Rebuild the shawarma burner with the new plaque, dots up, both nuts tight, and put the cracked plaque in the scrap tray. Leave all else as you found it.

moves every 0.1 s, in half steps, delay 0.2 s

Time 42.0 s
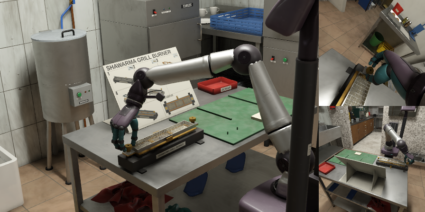C521 R465665588501600500424501435031t515524625i524570625m506570625r490540566l478540559e567593589

R503496501501620504500
R502496499501612504500
R502496499501606504500
R501496497501604504500
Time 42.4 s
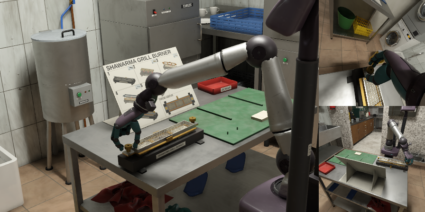C521 R466665589502600500400502501031t514524625i524570625m506570625r490540566l479539560e573583570

R502494499501606504500
R500494500503616503500
R501494502503628503500
R501494502504638501500
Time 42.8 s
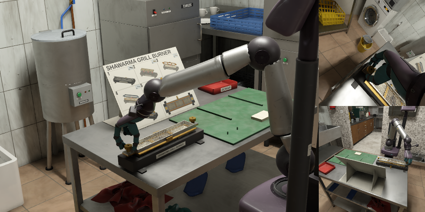C521 R466666588501600498416502553031t515524625i524570625m506570625r490540566l479539560e571582557

R501494502504642501500
R502494499504646499500
R501496497504646499500t500506500i500495500m500496501
R501496497504646499500
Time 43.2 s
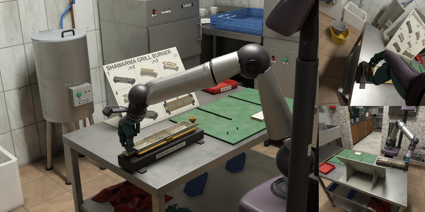C521 R466665589500600498469502595031t515524625i524570625m507570625r490540566l479539560e560585548

R502498495503638497500t500506500i500495500m500495500
R503500497501602497500t500499500i500495500m500494500
R503500497501560497500i500495500m500494499
Ri500495500m500500499
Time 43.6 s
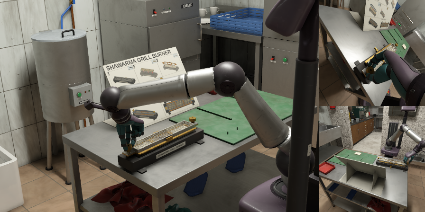C521 R465665589499600500544501590023t514528625i524565625m506565626r490540566l479539560e542597544

R503500497500502500500t501504499i500499500m500497499
R501500497500458500500t501510498i499497499m499495498r500501499l500500498
R502498499498410501500t501515496i498494497m499492497r500500497
R504498499500372500500t501515496i499493497m500492497l501500497
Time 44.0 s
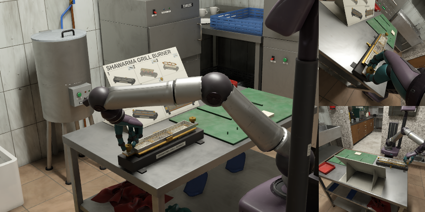C521 R465665589500600501565500576021t515527625i524562626m507564625r490540566l479539560e535603545

R504498499500354500500m500492497r500500497
R503498497502346499500r500500497l501501497
R503498497500346500500r500500497
R503498497503354501500r500500497l500500498
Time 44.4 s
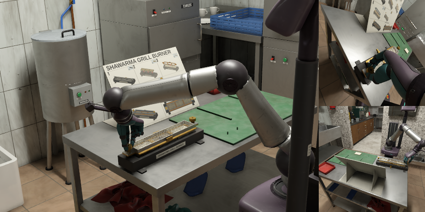C521 R465665589500600499517501599018t515529624i524561625m506562625r490540563l479539557e548592544

R503498497501364502500r500500497l500500498
R503498497501374504500
R504498499501384504500t500514496r500501498l500501498
R504498499501390504500
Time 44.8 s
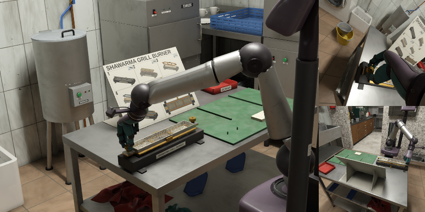C521 R465665589501600499443501582018t515529624i524562625m506562625r491540559l479539554e565583551

R504498501501394502500
R503498501501394502500r499501499l500501499
R503498501499392503500
R503498501497384503500
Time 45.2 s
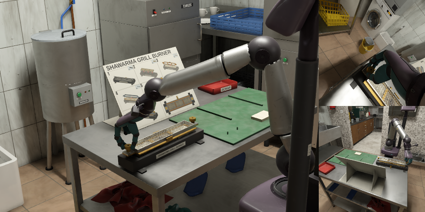C521 R465665588501600500406501535018t515530624i524562625m506563625r491541557l479540552e572582560

R503498501497370503500r500501499
R503496501497356503500
R503496501496348501500
R503496501496344501500
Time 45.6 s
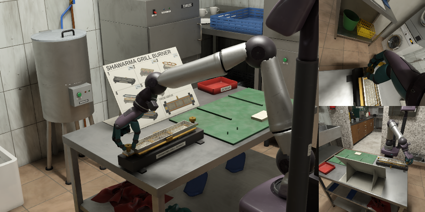C521 R466665588502600501403502476018t515529624i524561625m506563625r490542557l478541551e572585576

R503498501496342501500
R503498501496364501500
R503498501496400499500
R503498501497436499500t499508498i499497499m500497499
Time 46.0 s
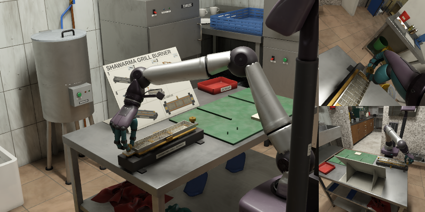C521 R466665588500600502450502413018t515528624i524561625m506562625r490542556l478541551e561599594

R503498501497458499500t499500500i500499500m500501500
R503498501497472499500t499498500i500502500m500502500
Rt499496500i500504500m500504500
Rt499495500i500506500m500507500r500499502l500499502
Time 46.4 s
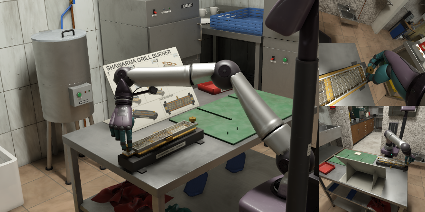C521 R466665588500600501494501400020t516528625i524562625m506562625r490542556l478541551e550609598

R503498501500498500500i500506500r500497503l501497503
Rt500499500r500499506l500498505
Rr500500504
Rt500501499r500499503l500500502
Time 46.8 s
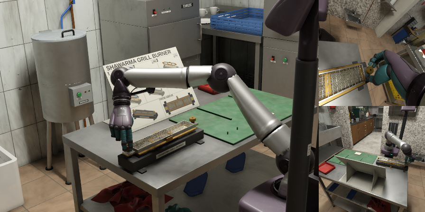C521 R465665588500600500501500400029t515523625i524567625m506568625r490541557l478541552e548612598

R502498499500522500500r500500502l501500502
R502498499500564500500t500501500r500500502
R502496499500604500500r500500502
R504496501500630500500r500500502l500500502
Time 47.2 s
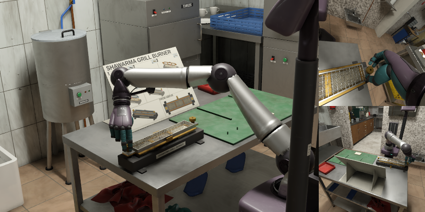C521 R465665588500600500499500400032t515523624i524569625m506570625r490539563l478539557e548611598

R504498501500642500500
R504500501501646502500
R505500502501646502500
R506498504501644504500r500500501
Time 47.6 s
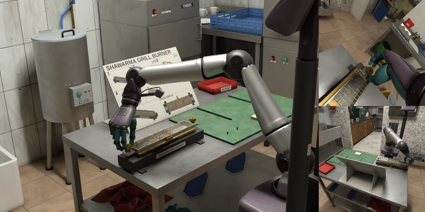C521 R465665588501600500444501417031t515524624i524569625m506570625r490540565l479539559e562598594

R503498503501638504500
R503496503501626504500
R503496501501616504500
R502496499501608504500
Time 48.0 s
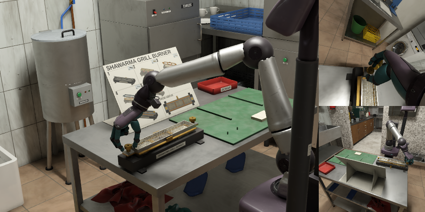C521 R466665588502600500402502479031t515524624i524569625m506570625r490540566l479539560e572585576

R502496499501606504500
R502494499501606504500
R502494499503614503500
R501492502503624503500
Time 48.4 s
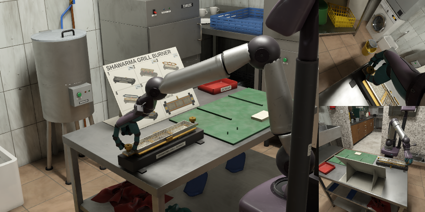C521 R466666588502600499407502538031t515524624i524569625m506570625r490540566l479539560e572582560

R501494502504634501500
R501494502504640501500
R501494502504644501500
R502496499504646501500t500502500i499499500m500498500
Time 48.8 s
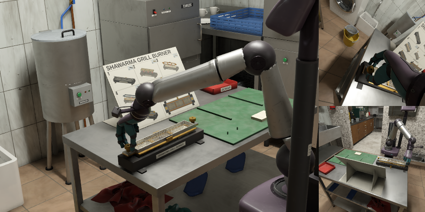C521 R466665588501600498447502585031t515524624i524569625m506570625r490540566l479539560e565583550

R501496497504648499500t500505500i499497500m500496500
R503498497501646497500m500496500
R502500495501616497500t500505500i500497500m500496500
R503500497501572497500t500499500i500497500m500496500
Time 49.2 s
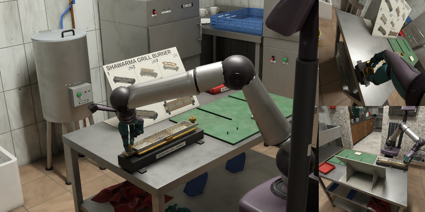C521 R465665589499600499521501598027t515526624i524568625m506568625r490540566l479539560e548593544

Ri500497501m500498500
Ri500497501m500501500
R504498499500472500500i500496500
R502498499500424500500t500502500i500498500m500499500
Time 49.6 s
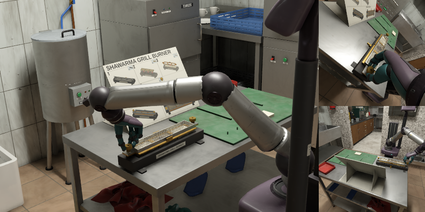C521 R465665589500600500565500576023t515527625i523565625m506564625r490540566l479539560e535603545

R504498499500382500500t501508499i500496499m500496499r500501499l500500499
R504498499500356500500t501513497i499494498m500493498r500500497l501500497
R504498499500346500500t501514496i499493497m500493497
R503498497500344500500r500500497l501501497
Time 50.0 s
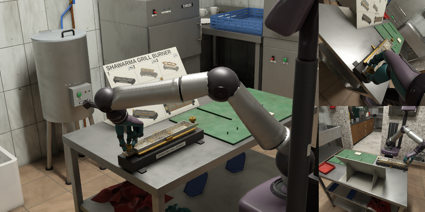C521 R465665589500600500549500587022t515527625i524563626m506565625r490540566l479539560e542597544

R505498496503350501500t499515496i499493498m500493498r500500497l501500497
R506496498503360503500r500500497l500500498
R506498498501370504500r500500497l500500498
R504498499501380502500
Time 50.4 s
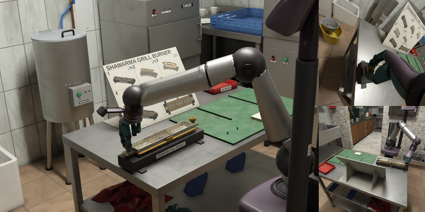C521 R465665589501600499464502593018t517529624i524561625m506563625r490540562l479539555e560585548

R504498501501388502500t498513496r500501497l500501498
R503498501501394504500
R503498503501394504500
R503498503501394504500r499501499l500501499
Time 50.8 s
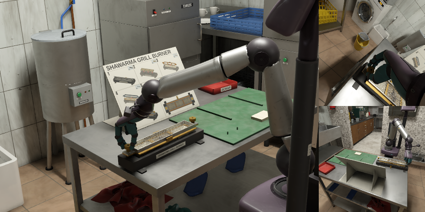C521 R465665588502600499414502551018t516530624i524562625m506564625r491540559l479540553e570582557

R503498503499388503500
R503498501499374503500
R501498502496360501500t499514496i499494498r500501499l500501499
R501496502497350503500
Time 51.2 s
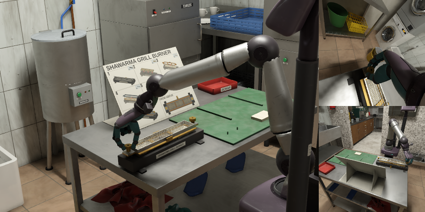C521 R466665588501600501400501505018t516529624i524561625m506563625r490541557l478541552e573583570

R501496504495344504500
R501496504497342503500
R501498504496354501500
R501498504498388501500
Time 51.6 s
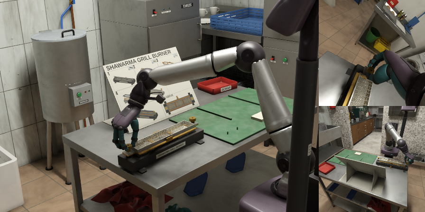C521 R466665588501600502429502430018t516528624i524560625m506562625r490542556l478542551e566593589

R501498502497426499500t498510497i499497499m500496498
R501498502497454499500t499502500i500499500m500499500
R503498501497470499500t500498500i500501500m500501500
R502498499500480500500t500496500i500502500m500504500
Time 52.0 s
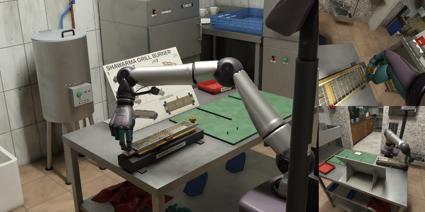C521 R466665588500600501487501401019t517528624i524561625m506562625r490542556l478542551e552608597

R503500501500490500500t500494500i500506500m500507500r500500501l500500501
Rt499496500i499508500r500500503l500498504
Rt499499500i499505500r500499503l500499503
Rr500498507l501498505
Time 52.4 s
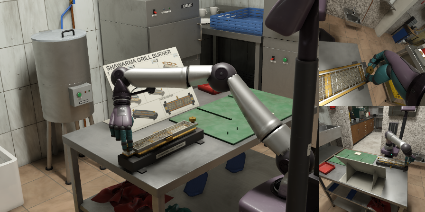C521 R465665588500600500500500400027t516524625i524565625m506566625r490542556l478542551e548611598

Rt499501500r500499505l500500503
R504498499500512500500r500500504l500500503
R504496499500550500500r500500502l500500502
R504496499500592500500r500500502
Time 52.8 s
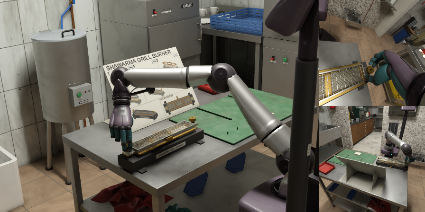C521 R465665589500600500500500400032t515523625i523570625m506570625r490540563l478540556e547611598

R504496501500624500500
R504496501501638502500r500500501l501500501
R503498501501644502500
R503498501501646502500l501499501
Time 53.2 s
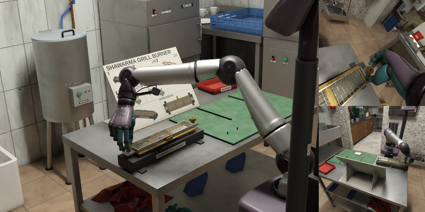C521 R465665588501600500465501406032t515523625i523570625m506570625r490540566l478540558e557603596

R503498503499646503500
R505498502499642504500
R505496502501630504500
R504496501501618504500
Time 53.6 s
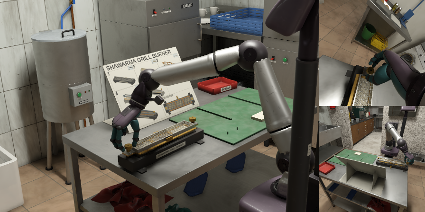C521 R465665588502600500410502456032t515523625i523570625m506570625r490540566l479539560e570588582

R502496499501610504500
R501496497501606504500
R501494497501604504500
R502494499503610503500t501501500
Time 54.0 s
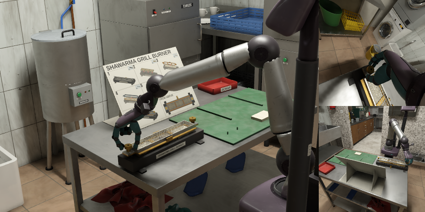C521 R466665589502600499402502521032t514523625i523570625m506570625r490540566l479539560e573582564

R501492502503620503500t501500500
R501494502504632501500
R499494503504640501500
R500494500504644501500
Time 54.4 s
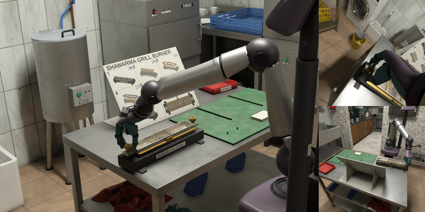C521 R466665588501600498429502570031t515524625i523570625m506570625r490540566l479539560e568582553

R502496499504646501500
R503496497504646499500t500506500i500495500m500495500
R503498497501646497500
R502500495501626497500t499506500i500495500m500495500
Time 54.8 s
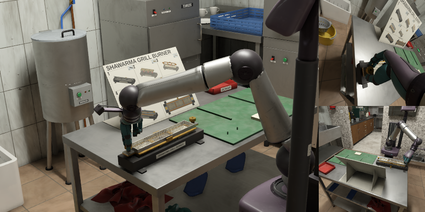C521 R465665589499600499496501600031t515523625i523570625m506570625r490540566l479539560e554589545

R503500497501586497500t500500499i500495500m500495500
Ri500495500m500495500
Rt501501500i500499500m500499500
R501500497500484500500t501509499i500499499m500498498r500500499l500500499
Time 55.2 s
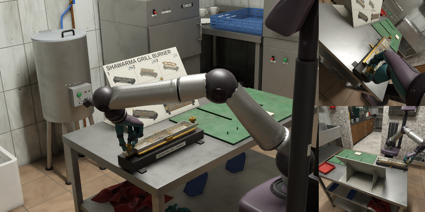C521 R465665589499600500560500580022t514528625i523564626m507564626r490540566l479539560e537601544

R501500497500438500500t501514497i499497498m499496497r500500497l500500498
R502498499500394500500t501512497i499495499m499495498l501500497
R504498499500364500500m500494498r500500497
R504498499500350500500t500511497i499494498r500500497l501500497
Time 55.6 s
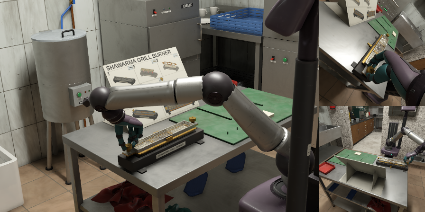C521 R465665589500600500559500581019t515529624i524563625m506564625r490540565l479539559e537601544

R504498499500344500500t500513497i499494498m500494498r500500497
R504498499501348502500t500515496i499494498r500500497l500500498
R504498499503358501500m500494498r500500497l500500498
R504498499501368504500t499515496l500501498
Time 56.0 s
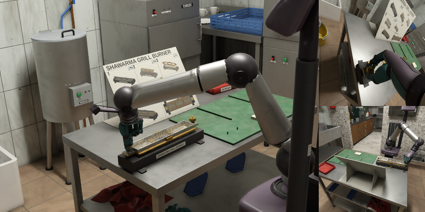C521 R465665589500600499489501599018t516529624i523562625m506563625r490540561l479539555e555588545

R504498499501380502500
R504498499501388502500t499514496i499493498r500501498l500501499
R503498501501392504500
R503498501501394504500
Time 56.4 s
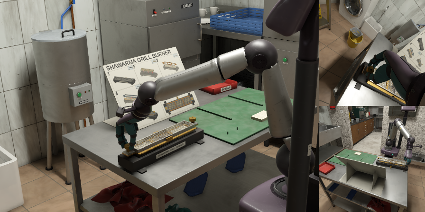C521 R466665588501600499425502566018t515530624i523563625m506563625r490540558l479540553e569582553

R503498501499394503500t499513496m500492497r499501499l500501499
R501498502499392503500
R501498502496380501500
R500498500496364501500r500502499
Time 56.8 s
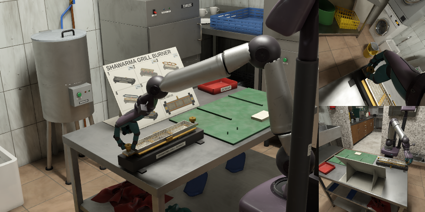C521 R466665588501600501401501516018t515530624i524563625m506563625r490541557l479541552e573582564

R502498499496352501500
R503496501495346504500
R503496501494344502500
R503498503494348502500t500515496i499495499m500495498
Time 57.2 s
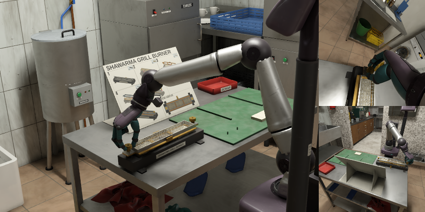C521 R466665588502600502413503451018t514529624i523561625m506562625r490543556l478541551e569589582

R503498503496378499500
R503498501496416499500t500512497i499496499m500496499
R503498501497448499500t499505499i500498499m500498499
R503498501499464498500t499499500i500500499m500501500
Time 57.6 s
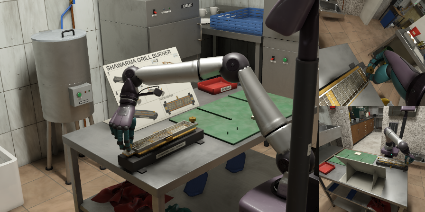C521 R466665588499600501474501403018t515529624i523562625m506562625r490543556l478541551e555604596

R503500501499476498500t499497500i500502500m500503500
Rt499495500i500504500m500505500
Rt500495500i500507500m500506500r500499502l501498502
Rt500498500r500498506l500498505
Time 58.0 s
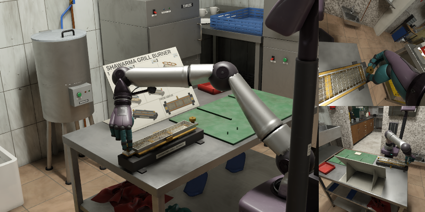C521 R465665588500600500498500400022t515527625i524563625m506564625r490543556l478541551e548610597

Ri500503500r500499504l500498505
Rr500497504
R502498499500506500500r500498504l501500502
R502496499500540500500l501500502
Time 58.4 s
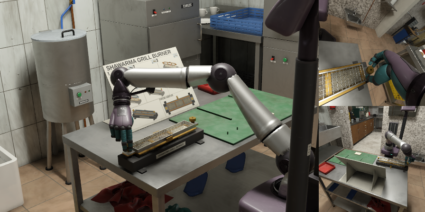C521 R466665589500600500501500400032t515523625i524570625m506569625r490541561l478539555e547611597

R502496499500582500500
R504496499501616502500r500501502l500500502
R504498499501636502500
R504498501501644502500
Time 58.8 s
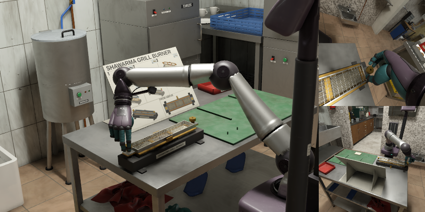C521 R465665588501600500486500401032t515523625i524570625m506570625r490539564l479539558e551608597

R503498501499646503500
R503498503499644503500
R503498503499642503500
R505498502501634504500
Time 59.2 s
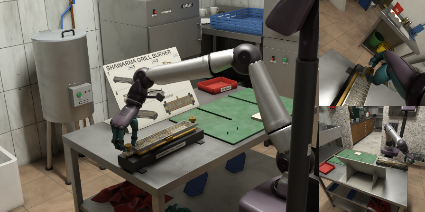C521 R465665588501600501424501435032t515523625i524570625m506570625r490540566l479539559e567592588

R504496501501622504500
R504496501501612504500
R502496499501606504500t501501500
R502494499501606504500t502501500
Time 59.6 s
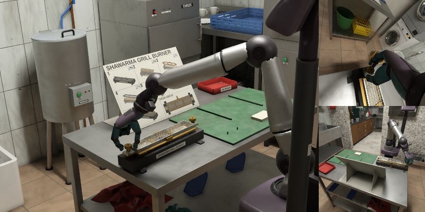C521 R466665588502600500400502502031t514523625i524570625m506570625r490540566l479539559e573583569

R500494500503608503500
R500494500503618503500t501500500
R499494503504628501500
R501494502504638501500
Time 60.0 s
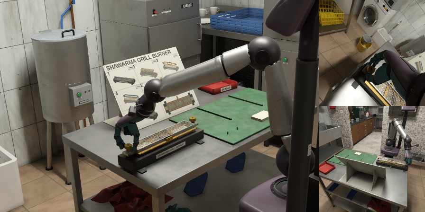C521 R466665588501600498417502555031t515524625i524570625m506570625r490540566l479539559e571582556

R501494502504642501500t499500500
R503494501504646501500
R502496499504646499500t500506500i500496500m500495500
R501498497502646499500
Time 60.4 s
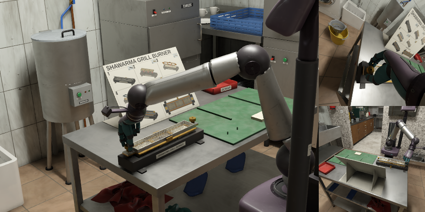C521 R465665589500600498471502596031t515524625i524570625m506570625r490540566l479539559e559586547

R502498495501636497500t500506500i500496500m500495500
R503498497501598497500t500500499i500496500m500495500
R503500497501558497500i500496500m500499500
Ri500496500
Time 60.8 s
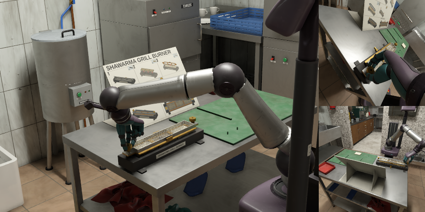C521 R465665589499600500546501589023t515528625i524566625m506565625r490540566l479539559e541598543

R503500497499498498500i500495500
R504498499500456500500t501504500i499499500m500496499
R502498499500412500500t501509498i499497498m500494498r500500498l500501498
R503498497500378500500t501514497i499495498m499493498r500500497l501500497
